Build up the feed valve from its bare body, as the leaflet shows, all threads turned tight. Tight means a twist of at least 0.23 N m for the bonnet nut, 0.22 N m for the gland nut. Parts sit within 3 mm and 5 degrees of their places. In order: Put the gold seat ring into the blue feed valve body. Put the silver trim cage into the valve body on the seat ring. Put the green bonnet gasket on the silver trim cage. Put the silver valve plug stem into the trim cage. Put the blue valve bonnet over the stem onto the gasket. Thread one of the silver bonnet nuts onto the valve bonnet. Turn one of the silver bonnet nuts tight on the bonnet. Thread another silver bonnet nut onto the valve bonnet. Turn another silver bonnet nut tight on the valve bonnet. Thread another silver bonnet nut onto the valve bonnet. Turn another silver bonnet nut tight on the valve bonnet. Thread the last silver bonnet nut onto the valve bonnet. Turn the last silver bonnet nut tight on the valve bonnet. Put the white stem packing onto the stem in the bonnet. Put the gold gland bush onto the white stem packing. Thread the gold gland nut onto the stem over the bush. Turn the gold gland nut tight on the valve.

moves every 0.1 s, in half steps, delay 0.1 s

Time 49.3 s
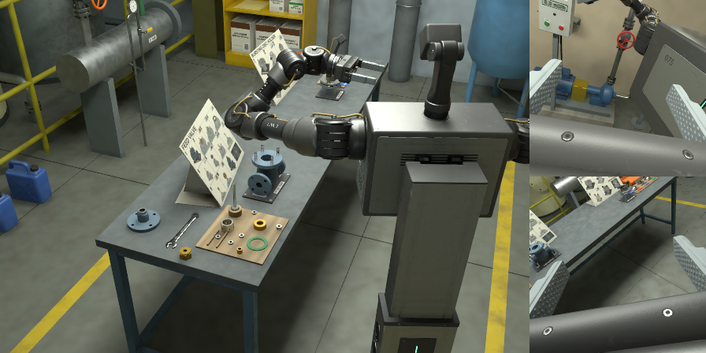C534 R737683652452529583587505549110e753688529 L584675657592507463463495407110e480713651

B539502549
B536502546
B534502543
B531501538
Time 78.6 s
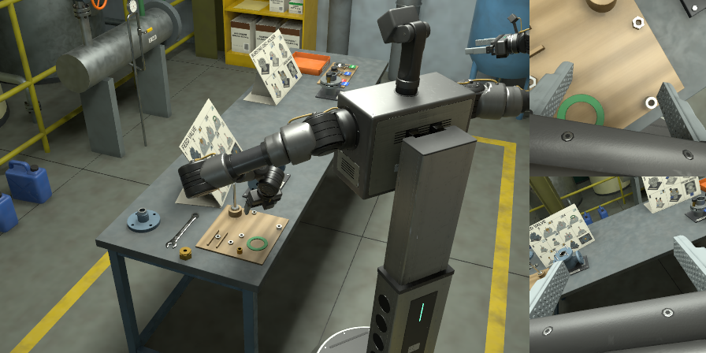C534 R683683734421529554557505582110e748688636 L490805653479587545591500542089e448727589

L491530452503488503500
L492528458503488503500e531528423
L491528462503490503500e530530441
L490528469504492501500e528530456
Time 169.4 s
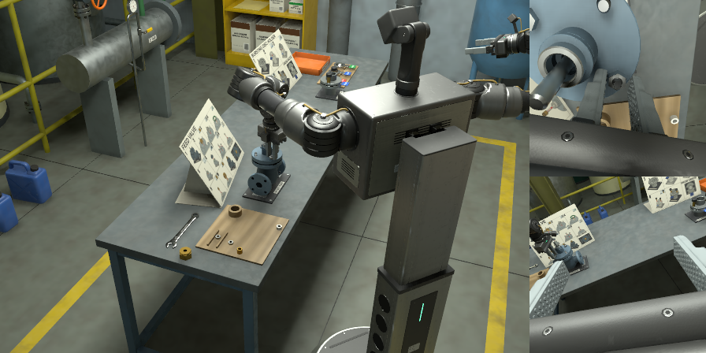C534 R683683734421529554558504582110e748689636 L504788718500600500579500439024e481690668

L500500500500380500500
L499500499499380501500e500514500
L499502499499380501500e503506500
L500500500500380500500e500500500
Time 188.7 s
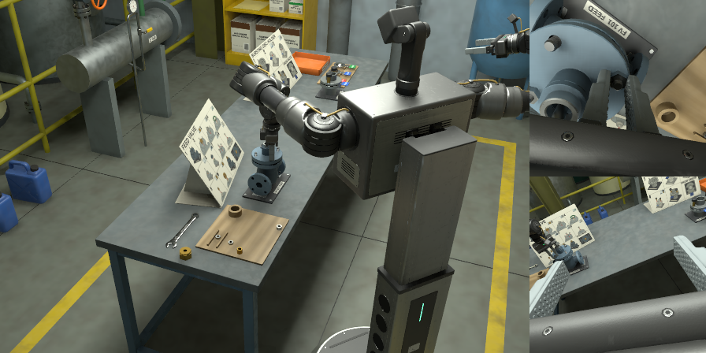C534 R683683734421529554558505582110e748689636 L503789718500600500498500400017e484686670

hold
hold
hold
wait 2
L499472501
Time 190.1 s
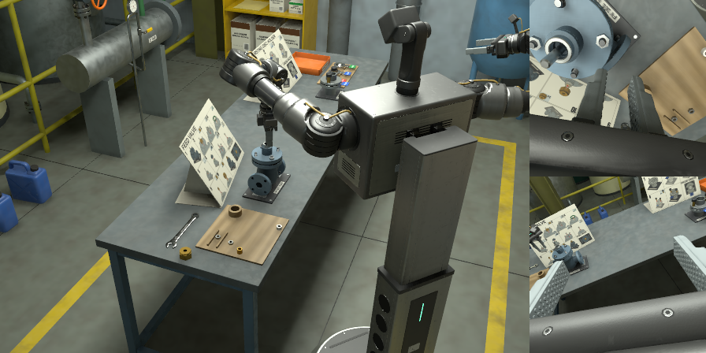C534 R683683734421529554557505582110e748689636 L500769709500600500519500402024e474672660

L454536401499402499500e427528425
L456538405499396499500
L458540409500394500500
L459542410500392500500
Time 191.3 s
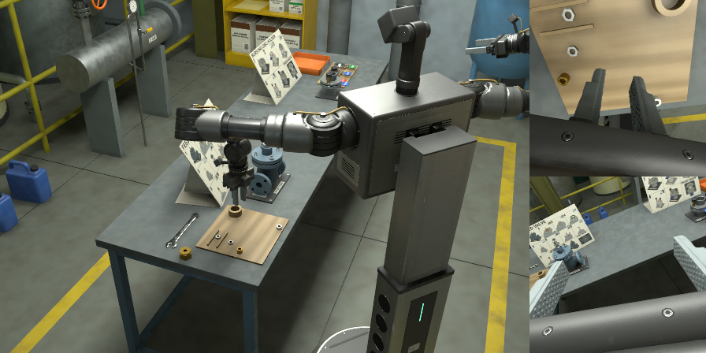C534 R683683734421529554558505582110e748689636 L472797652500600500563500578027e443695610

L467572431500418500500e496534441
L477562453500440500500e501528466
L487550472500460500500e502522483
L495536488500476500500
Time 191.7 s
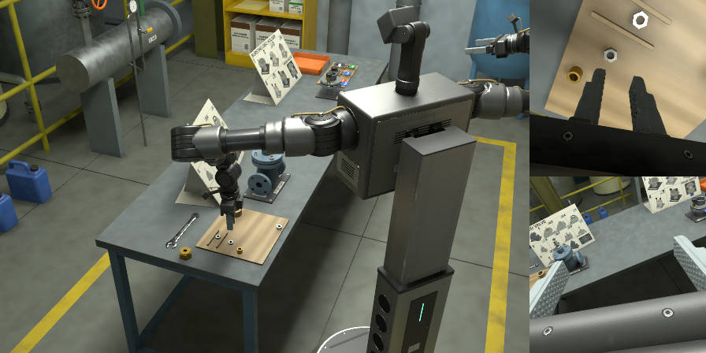C534 R683682734421529554558504582110e748689636 L466812638500600500509500600027e442703597

L498522496500488500500
L499510499500494500500
hold
hold
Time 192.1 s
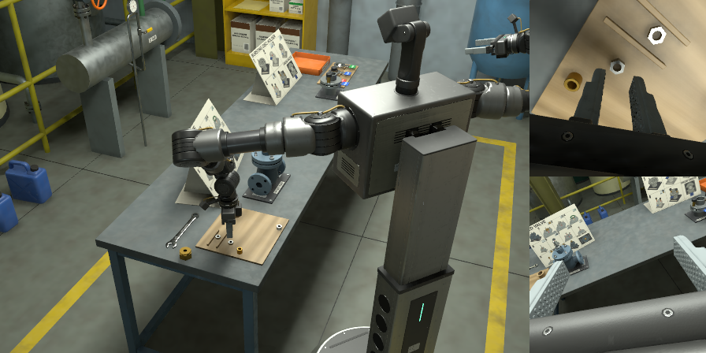C534 R683683734421529554558504582110e748689636 L465817636500600500496500600027e442706597

hold
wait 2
L501500501
hold
hold
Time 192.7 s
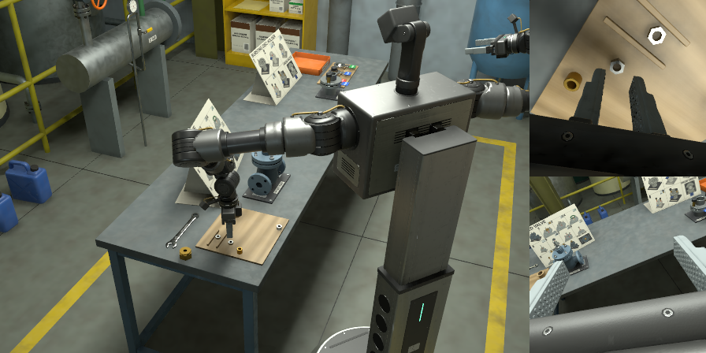C534 R683683734421529554558504582110e748689636 L465817636500600500496500600027e442706597

hold
L500524500500496500500
L501548499500494500500
L500552497500494500500
L500538500
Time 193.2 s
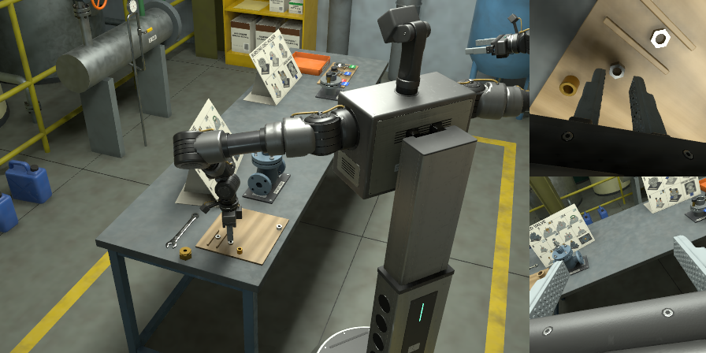C534 R683683734421529554558504582110e748689636 L465822636500600500494500600027e443709598

L500520500
hold
hold
hold
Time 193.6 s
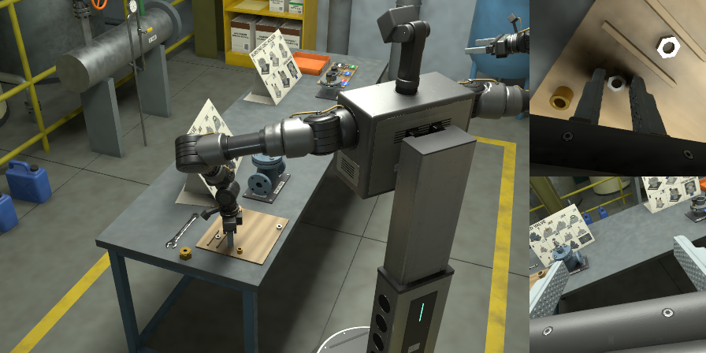C534 R683683734421529554558504582110e748689636 L465827636500600500492500600027e444712600

L500500500500500500473
hold
hold
hold
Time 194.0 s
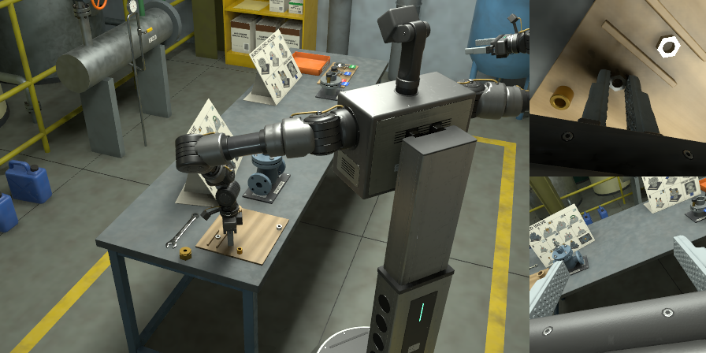C534 R683683734421529554558504582110e748689636 L465827636500600500492500600016e444712600

hold
hold
L500472503500494500500
L502444513500486500500
L509424538500474500500e494460513
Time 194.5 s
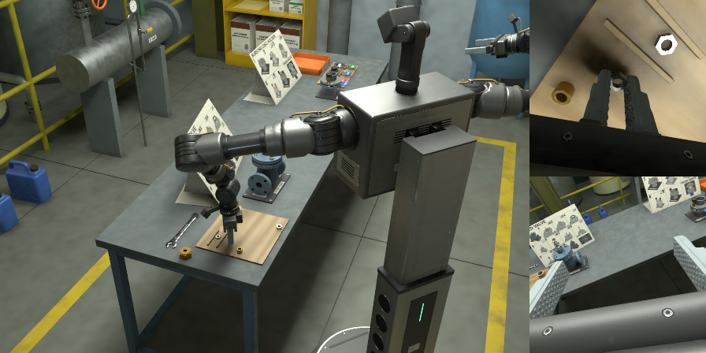C534 R683683734421529554558504582110e748689636 L465823637500600500489500599016e443711599

L518420558500462500500e498462538
L522424578499452501500
L522432589497446500500
L523440595499442499500
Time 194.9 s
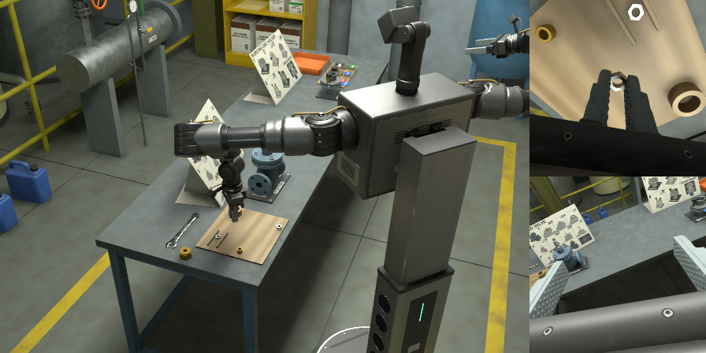C534 R683683734421529554558504582110e748689636 L469807650500600500461500592016e443703605

L523446595500440500500
L524450596500438500500
L526452600500436500500
L527454602500434500500e535478590
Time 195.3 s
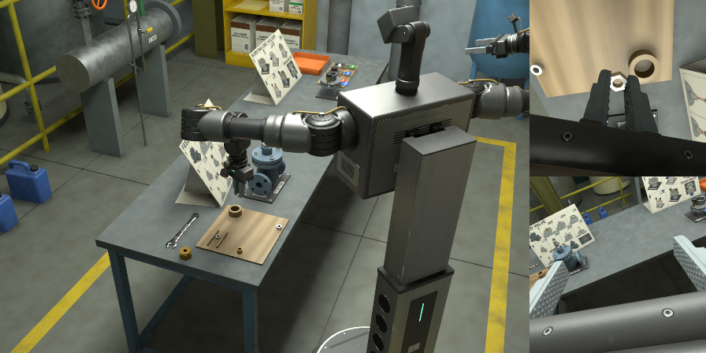C534 R683682734421529554558504582110e748689636 L474796670500600500425500566016e446699621

L527456602501436501500
L527460602501436501500
Re500500500 L527462602500438500500e552472586
L527464602500440500500e561458588
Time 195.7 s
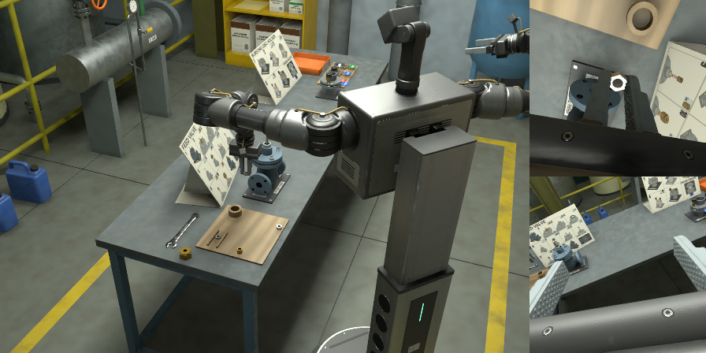C534 R683683734421529554558505582110e748689636 L480787692500600500403500525016e454695639

L525466605501444501500e566460585
L526470603501450501500
L526476598500456500500e575488575
L520484577500466500500e567488560
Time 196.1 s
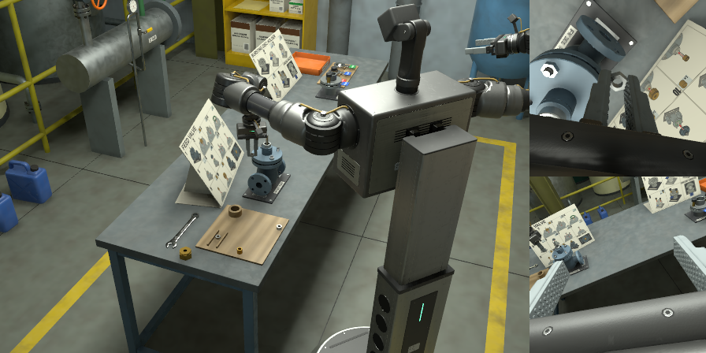C534 R683683734421529554558504582110e748688635 L485780713500600500401500486016e468688657

L513492557501478501500
L508500534501488501500
L503504518501494501500
L501504508
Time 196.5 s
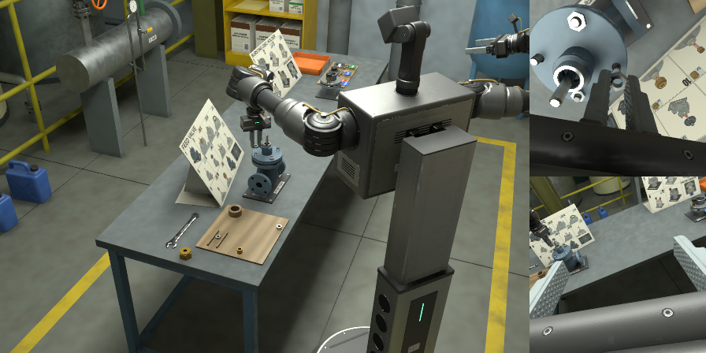C534 R683683734421529554558505582110e748689636 L488779724500600500404500471016e480688667

hold
L501502499500500500500
hold
L499502499
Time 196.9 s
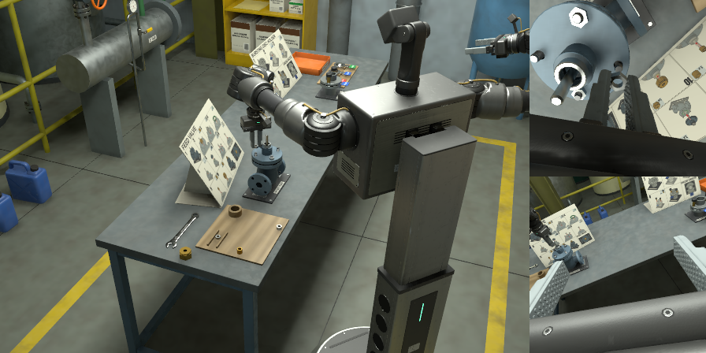C534 R683683734421529554558505582110e748689636 L488780725499600500405500470016e481688668

L499516499
L500530497
L499532499
L499524499
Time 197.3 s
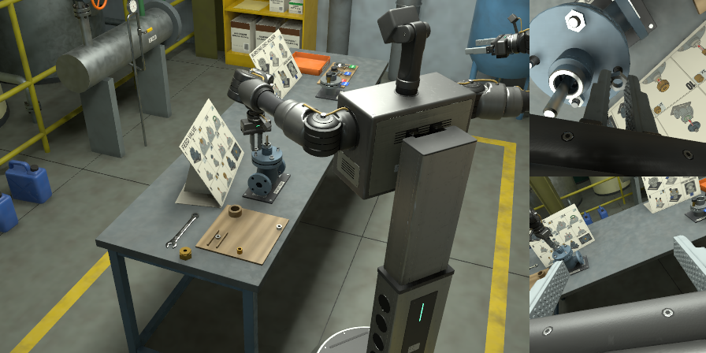C534 R683683734421529554558504582110e748689636 L488784725499600500405500470016e481691668

L500520500
L500516500
L500510500
hold
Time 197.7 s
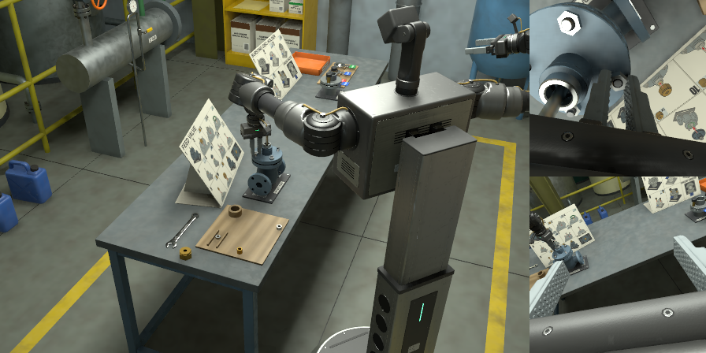C534 R683683734421529554558505582110e748689636 L488788725499600500404500470016e482694669

hold
L500500500499534499500
L500500500499572499500
L501500501500598500500e509474505
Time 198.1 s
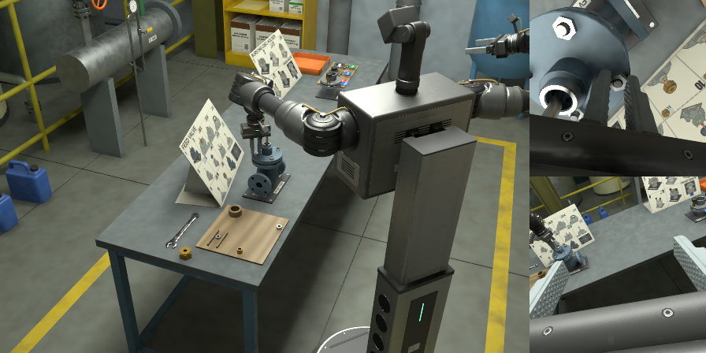C534 R683683734421529554558504582110e748689636 L488788725500600500401500487016e482694669

L501500501500610500500
L500500500500616500500
L503500500500616500500e499494501
L503500500500616500500e497500500
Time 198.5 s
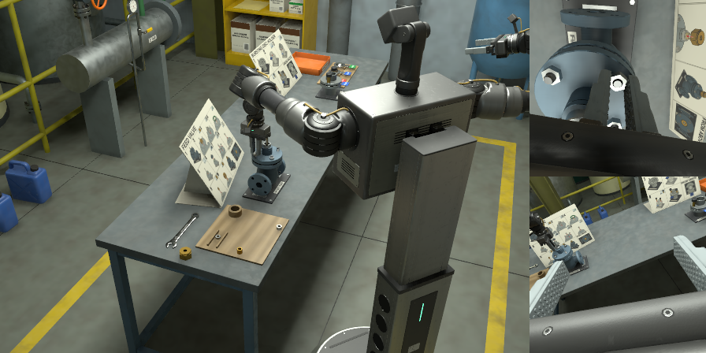C534 R683683734421529554558504582110e748689636 L488788725500600500421500561016e483688670

L503500500500618500500e497502500
L501500499500616500500e500500500
L501500499500616500500e499500499
Re500494497 L501500499500616500500e499500499
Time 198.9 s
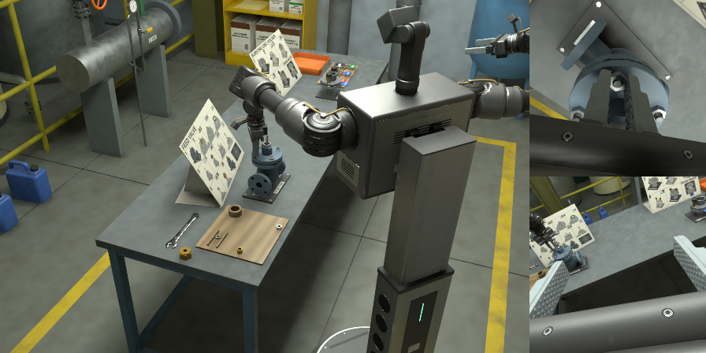C534 R683683734421529554558504582110e748689636 L488788725500600500495500600016e483689670

L501500499500616500500e499502499
L501500499500618500500e499504499
L501500499500618500500e500500500
L501500499500616500500e500498500
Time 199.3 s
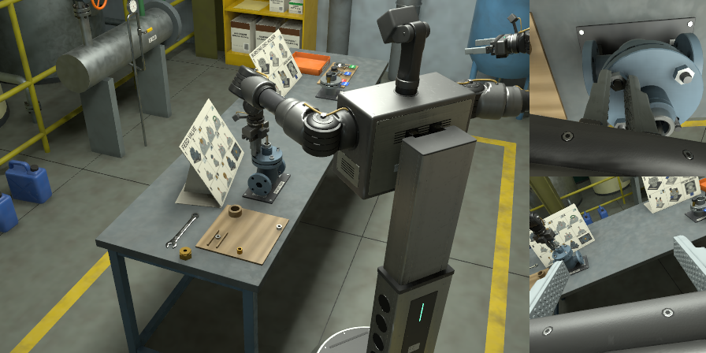C534 R683683734421529554558505582110e748688636 L488788725500600500572500570016e483689670

L501500499500616500500e500500500
Re500504500 L501500499499616499500e503502503
L501500499499618499500e501502501
L501500499500618500500e499502499
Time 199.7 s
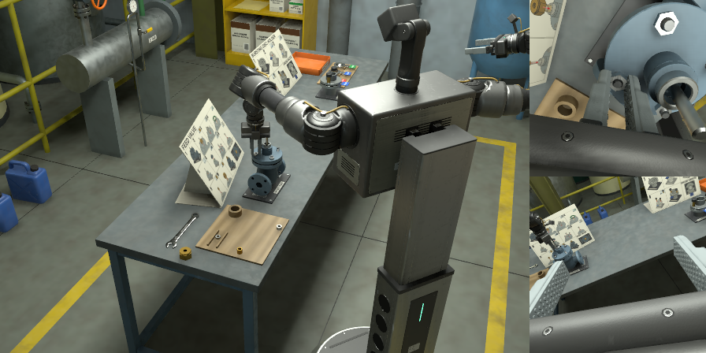C534 R683683734421529554558504582110e748687635 L488788725500600500600500492016e483688670

L501500499500616500500e499500499
L501500499500616500500e501504499
L501500499500614500500e500502500
L501500499500606500500e500500500
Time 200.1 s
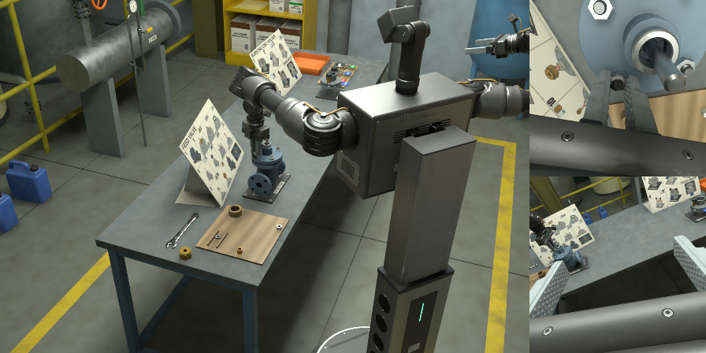C534 R683683734421529554558504582110e748688635 L488788725500600500560500420016e483689670

L501500499500590500500
L500500500500554500500
hold
hold
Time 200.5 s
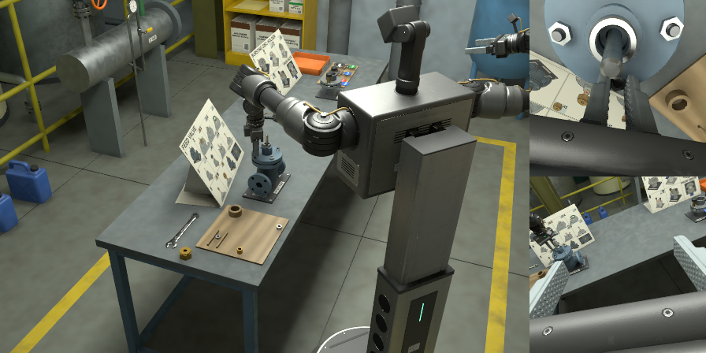C534 R683683734421529554558504582110e748688635 L488788725500600500511500401016e484688670

L500500500500500500500
L500500500500500500510
L500500500500500500508
hold
hold
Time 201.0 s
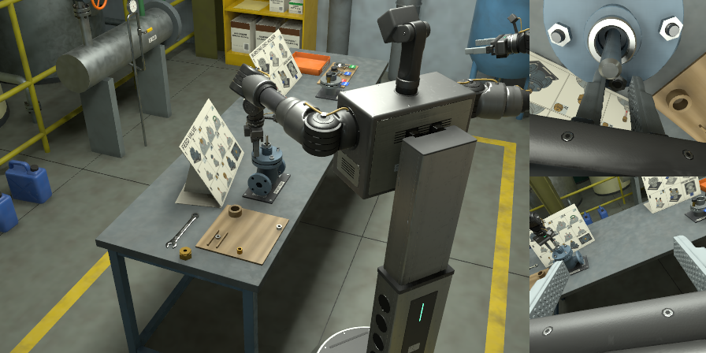C534 R683683734421529554558504582110e748688635 L488788725500600500511500401024e484688670

L499498499500492500500
L499498499500452500500
L500500500500408500500
L500502500500386500500
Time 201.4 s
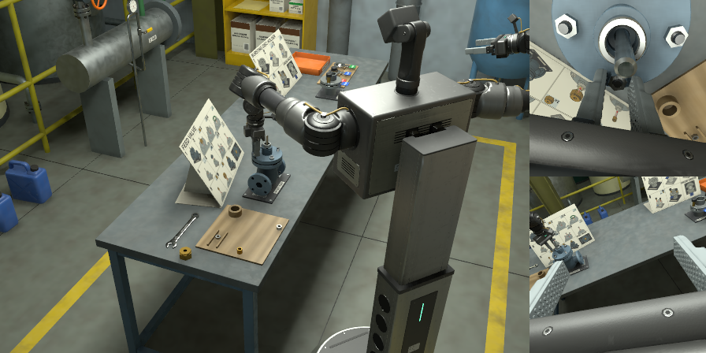C534 R683683734421529554558505582110e748688635 L488788725500600500534500406024e483688670

L501502499500380500500
L500500500500380500500
L499500499500380500500
L499500499500380500500e497512497
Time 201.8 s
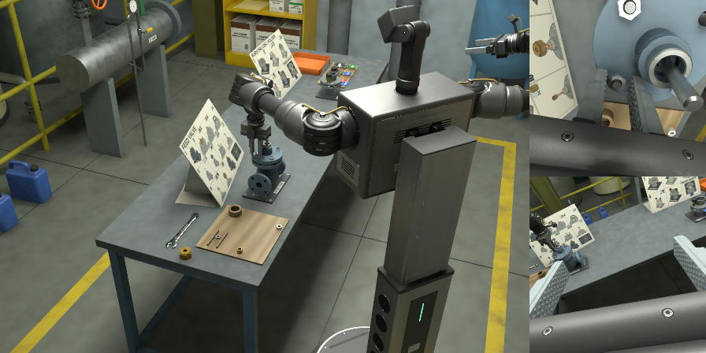C534 R683683734421529554558505582110e748688635 L488788725500600500594500465024e482694669

L500500500500380500500
L501500501500382500500e501504501
L500500500500380500500e500500500
L500498500500380500500e500498503
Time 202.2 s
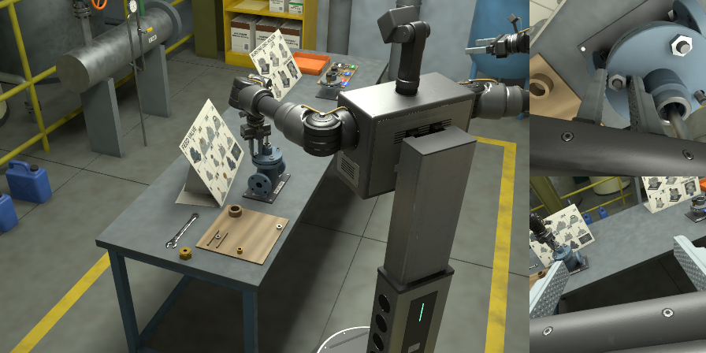C534 R683683734421529554558504582110e748688635 L488788725500600500587500549024e481697668

L500500497500380500500e499498501
L500500497500380500500e499500501
L500500500500380500500e501498501
L500500500500380500500e502498504
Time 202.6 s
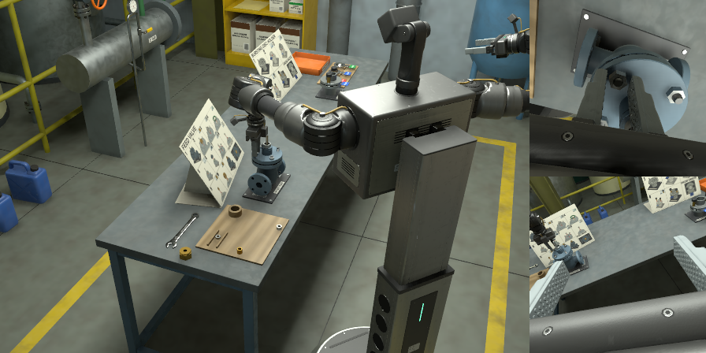C534 R683683734421529554558505582110e748688635 L488788725500600500518500598024e481696668

L500500500500380500500e500502503
L500500500500378500500e500502500
L500500500500382500500e501500501
L500498500500382500500e501500501
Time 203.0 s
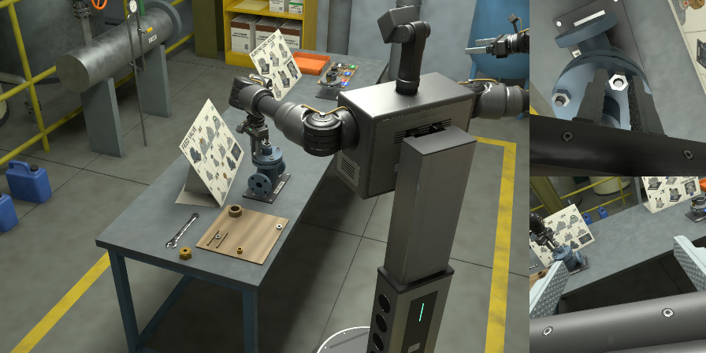C534 R683683734421529554558505582110e748688635 L488788725500600500436500577024e481696668

L499500499500382500500e500502500
L499500499500380500500e500498500
L500500500500380500500e501500501
L501500501500382500500e503504500
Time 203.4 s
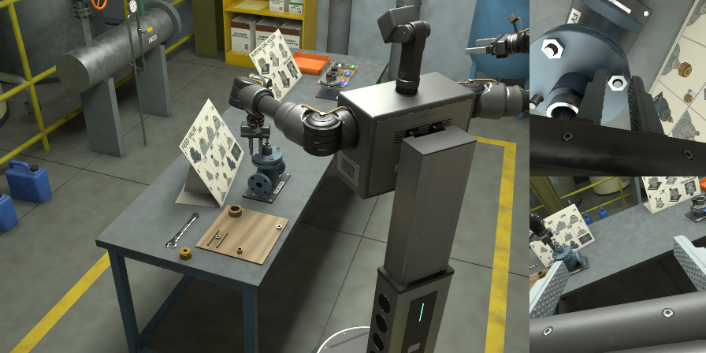C534 R683683734421529554558504582110e748688635 L488788725500600500400500500024e481696668

L500500500500390500500
L500500500500430500500
L499500499500472500500
hold
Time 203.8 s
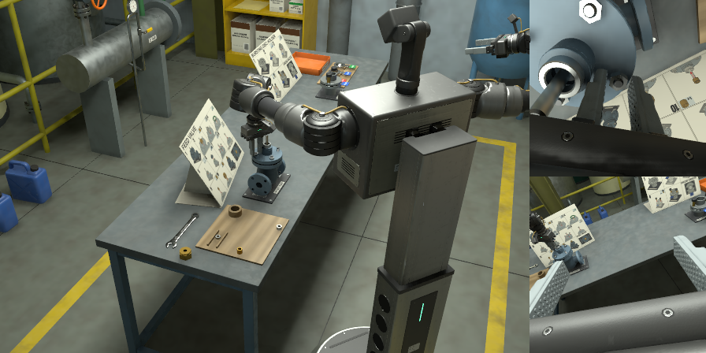C534 R683683734421529554558505582110e748688635 L488788725500600500419500441024e482698668

hold
L501500499500500500476
hold
hold
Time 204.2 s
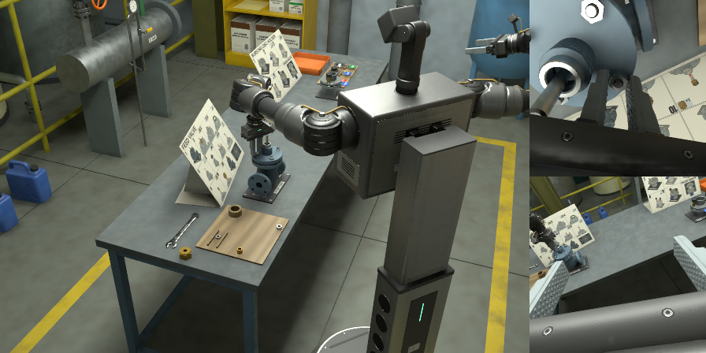C534 R683683734421529554558505582110e748688635 L488788724500600500420499440016e481698668

hold
L500500500501508499500
L500500500501538499500
L500500500500574500500e503478503
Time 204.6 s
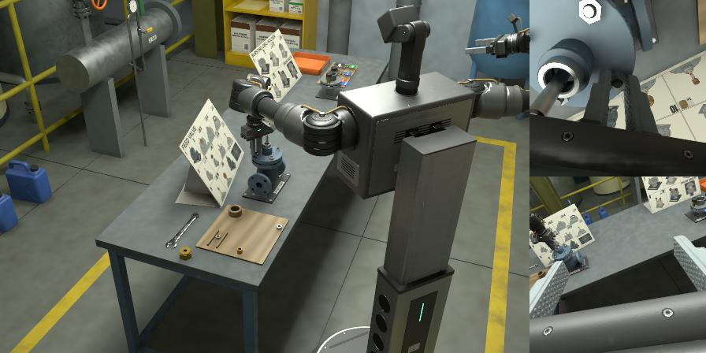C534 R683683734421529554558505582110e748688635 L488788724500600500417500444016e481698668

L500500500500600500500
L500500500500616500500
L501500501500622500500
L501500501500622500500
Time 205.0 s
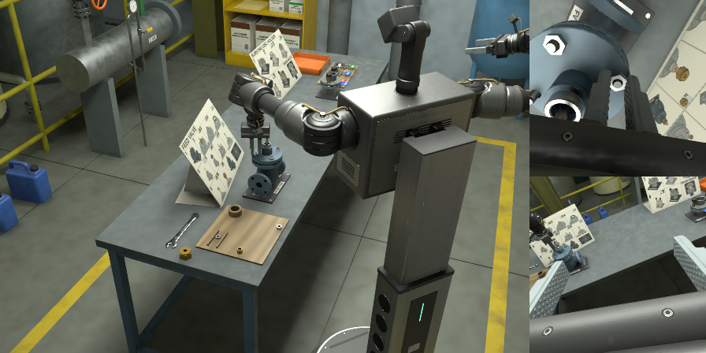C534 R683683734421529554558504582110e748688635 L488788724500600500401500516016e482694669

L501500501500622500500
L503500500500624500500
L503500500500622500500e503488503
L503500500500624500500e499498501
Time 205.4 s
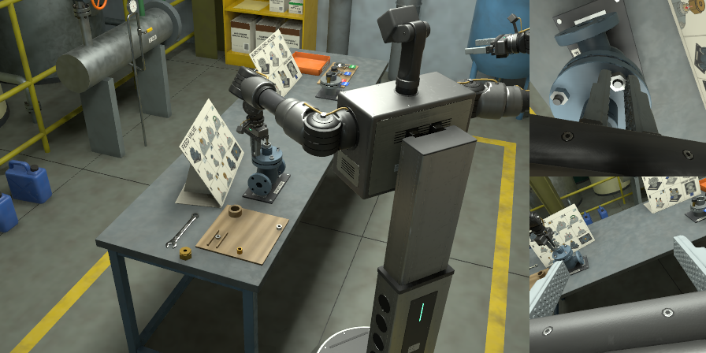C534 R683683734421529554558504582110e748688635 L488788725500600500451500587016e483689670

L503500500500624500500e499500501
L503500500500622500500e501500501
L503500500500622500500e499502501
L501500499500622500500e499502499
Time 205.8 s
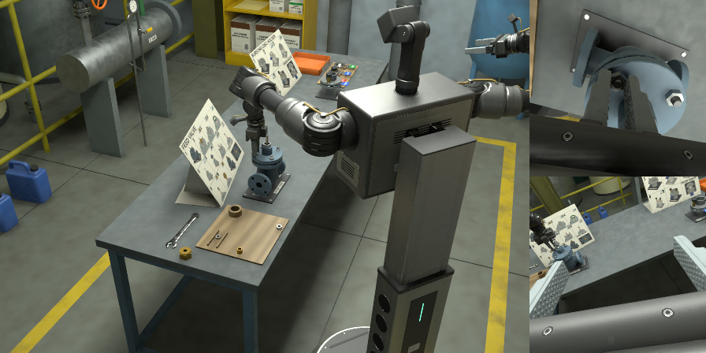C534 R683683734421529554558505582110e748688635 L488788725500600500537500593016e483689670

L503500497500622500500e500502497
L503500497500624500500e499500499
L503500497500624500500e500504497
L503500497499622499500
